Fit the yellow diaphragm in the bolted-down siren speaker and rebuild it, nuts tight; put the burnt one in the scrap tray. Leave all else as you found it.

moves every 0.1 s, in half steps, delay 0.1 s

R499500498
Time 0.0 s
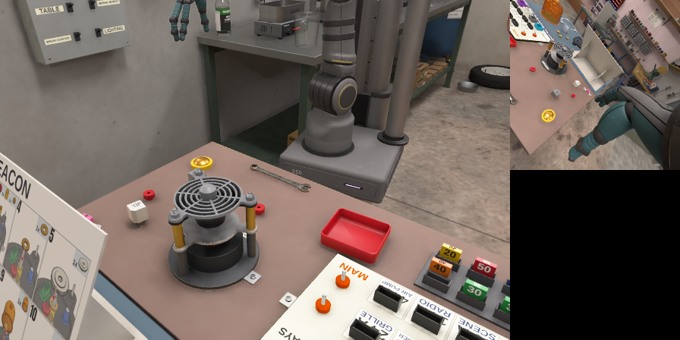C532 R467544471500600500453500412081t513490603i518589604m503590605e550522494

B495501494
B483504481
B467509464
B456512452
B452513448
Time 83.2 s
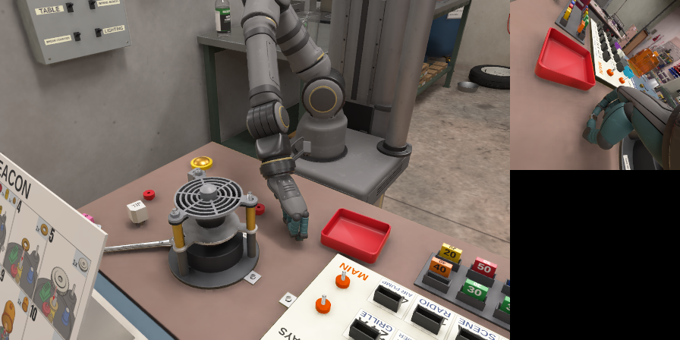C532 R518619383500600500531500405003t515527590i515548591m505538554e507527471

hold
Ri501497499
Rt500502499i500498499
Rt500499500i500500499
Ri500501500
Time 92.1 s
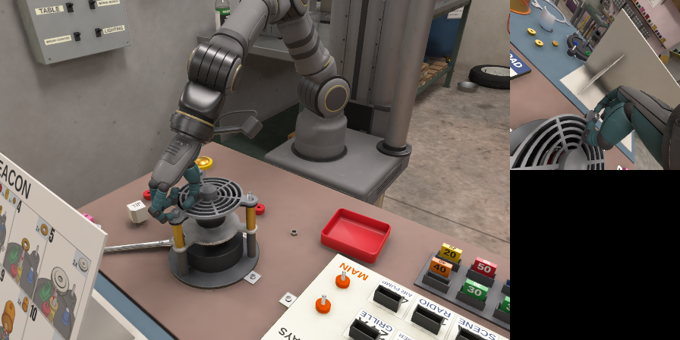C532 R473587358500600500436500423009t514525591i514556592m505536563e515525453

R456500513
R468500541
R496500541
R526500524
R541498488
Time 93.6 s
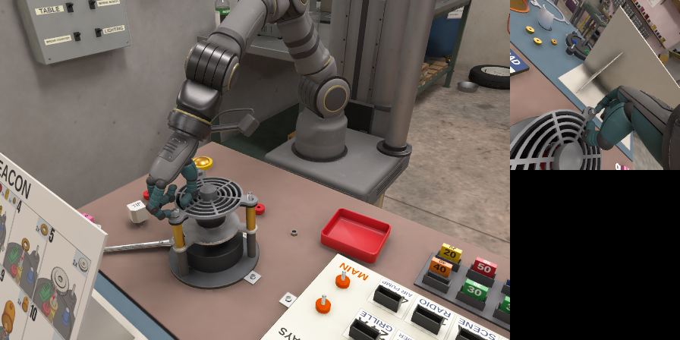C532 R472587360500600500436500423010t514525591i514557593m505536563e515525454

R471500478
R456500513
R466500537
R487498530
R510498507
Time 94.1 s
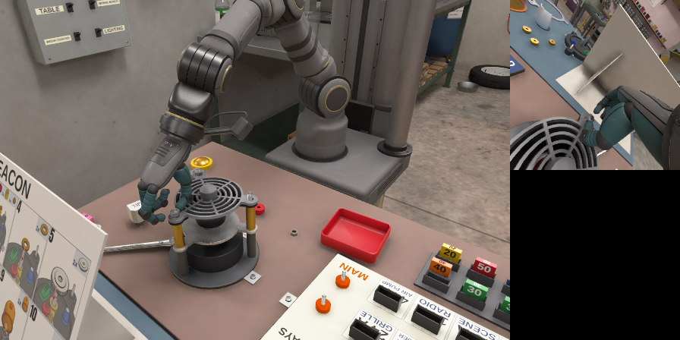C532 R469587359500600500436500423009t515523591i514554592m505536563e512527452

R520498491
hold
hold
hold
hold
R485500511
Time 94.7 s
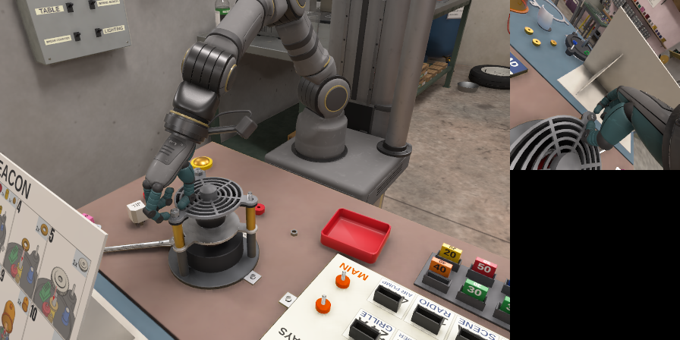C532 R471587359500600500436500423008t514525591i514554592m505536563e514526452

R477500521
R496500521
R526498510
R538498483
R529500461
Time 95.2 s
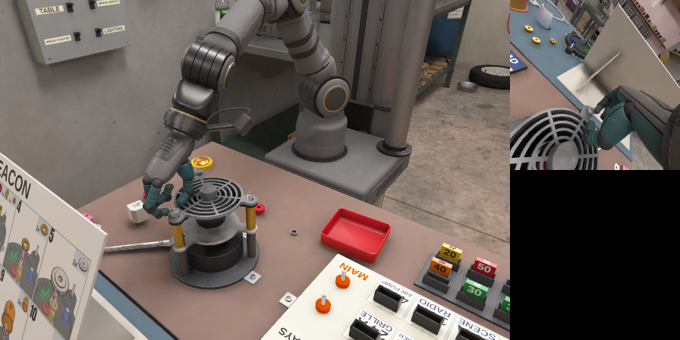C532 R471587361500600500436500423008t514525591i514555592m505536563e515525454

R499500459
R470500476
R457500512
R468500541
R495500544
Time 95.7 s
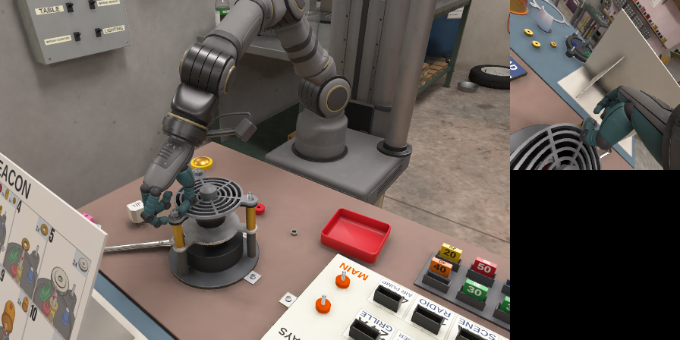C532 R470587357500600500436500423010t517522591i514554592m505536563e513527450

R525500526e519482524
R541500488
R531500462
R499500459
R470500476
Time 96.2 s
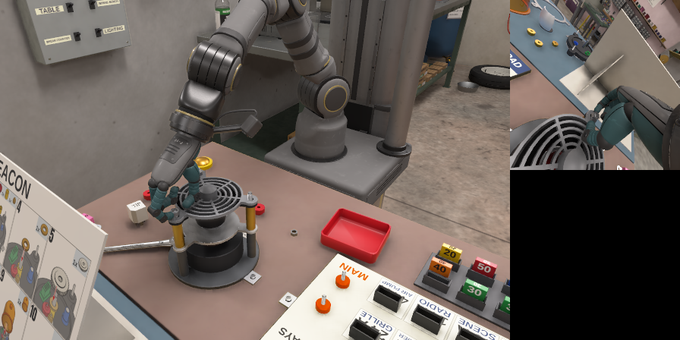C532 R473587358500600500436500423009t514525591i514556592m505536563e515526453

R456500513
R468500541
R496498541
R526498524
R541498488
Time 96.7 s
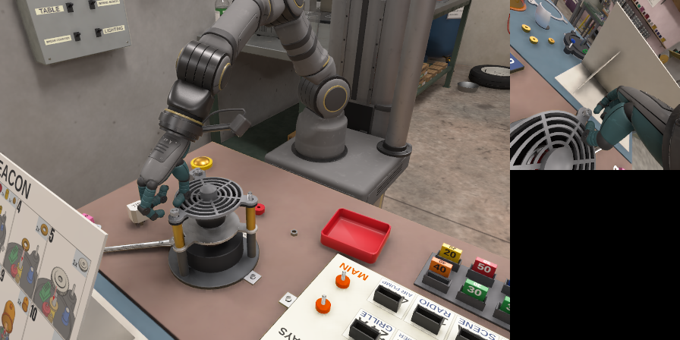C532 R469587361500600500436500423009t514524591i514554592m505536563e513526453

R531500462
R500500461
R471500478
R457500512
R467500539
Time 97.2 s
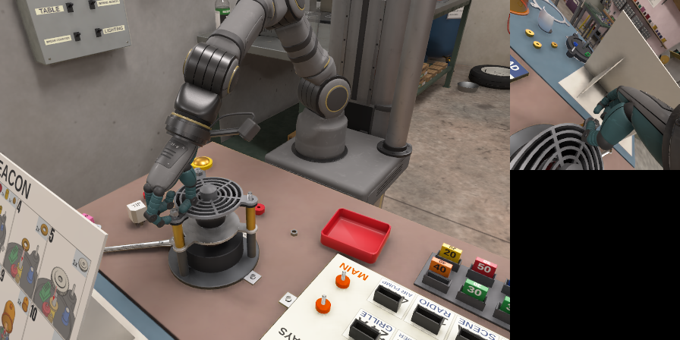C532 R471587356500600500436500423009t515524591i514554592m505536563e513527451

R496500541
R528500523
R543498488
R529500463
R500500461
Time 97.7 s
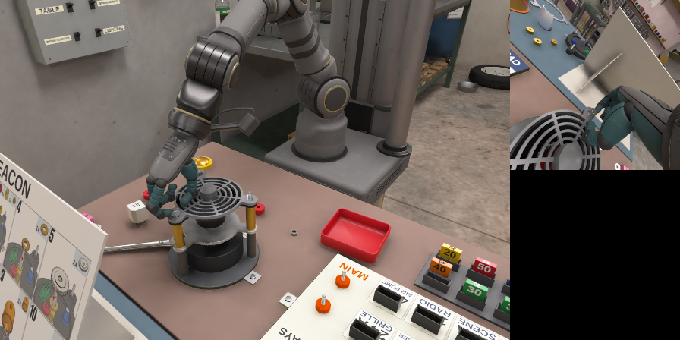C532 R472586360500600500436500423010t514525591i514557593m505536563e515525454

R469500479
R456500515
R467500539e492494527
R496498541
R528500523
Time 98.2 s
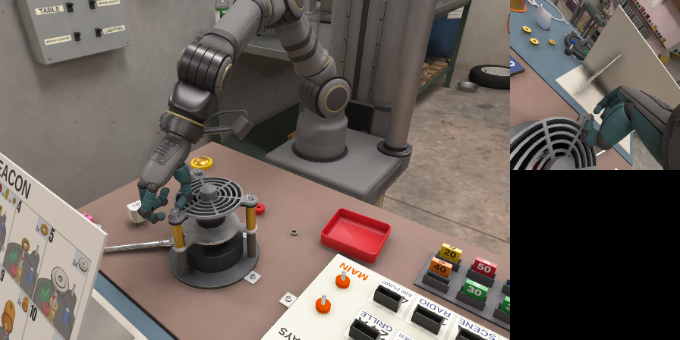C532 R469586359500600500436500423009t515523591i514554592m505536563e513527452

R541498488
R531500462
R499500459
R470500476
R457500512
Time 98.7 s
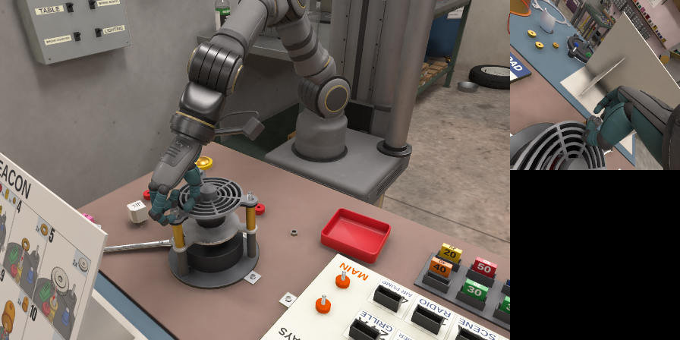C532 R473586356500600500436500423008t514525591i514555592m505536563e514526452

R468500541
R497498543t499502499
R528500523
R543500488
R534500463
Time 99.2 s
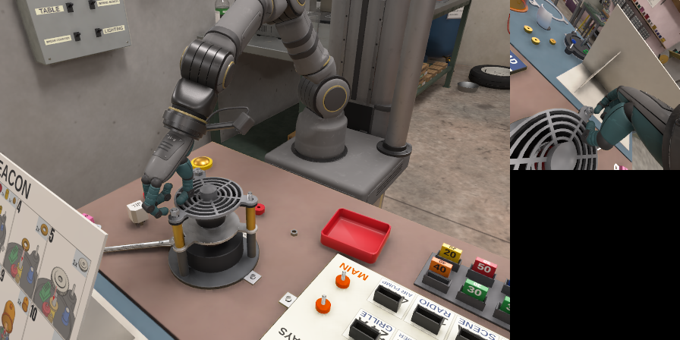C532 R471586361500600500436500423009t514524590i514555592m505536563e514525454

R509500470
R485500496
R476498511
hold
hold
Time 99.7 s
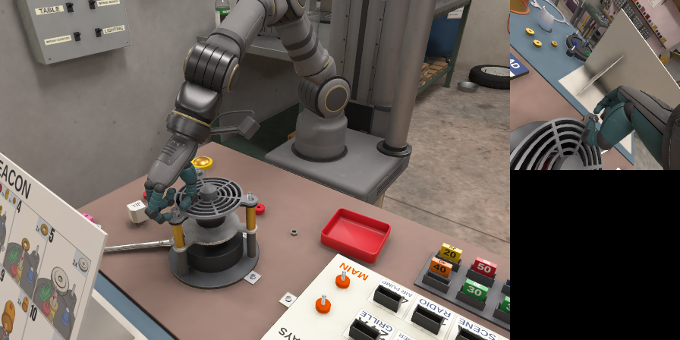C532 R471586358500600500436500423008t514524590i514554592m505536563e514526452

hold
hold
R499502503500522500500
R499502503500542500500
R501502502500558500500
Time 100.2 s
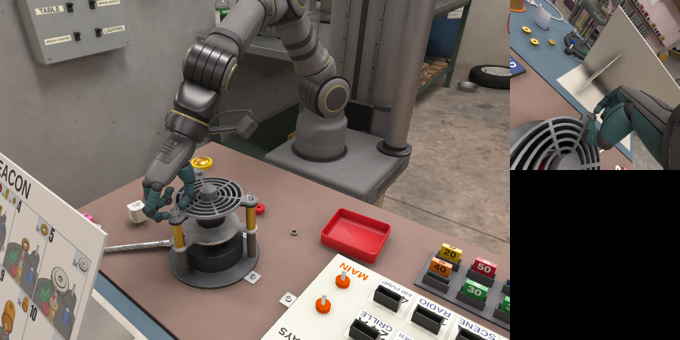C532 R471587359500600500432500426008t514524590i514554592m505536563e514526452

R500500500500562500500
R498498501500548500500
hold
hold
hold
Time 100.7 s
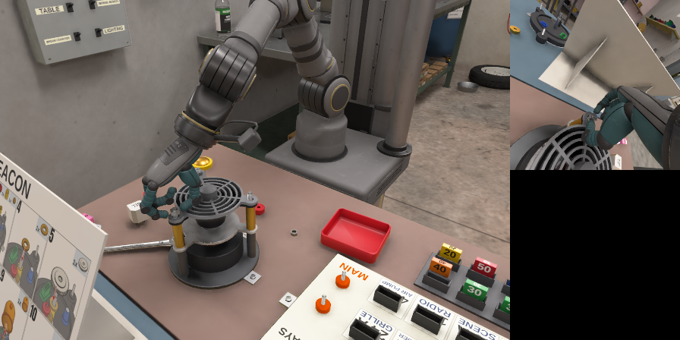C532 R471587359501600500413501451008t514524590i514554592m505536563e518526447

hold
R500500500
Rt500502500i500497500
Rt500504500i500495500
Ri500495500
Rt500503500i501494500
Rt500498500i500498499
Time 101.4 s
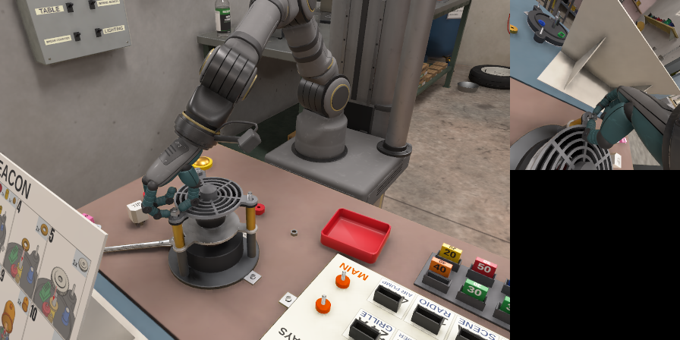C532 R471587359500600500412500452004t514527590i515551592m505536563e518526447

Rt500500499i500498498m500500499
Rt501502498i501497497m500500497
hold
Ri501496499m500500497
Rm500500497
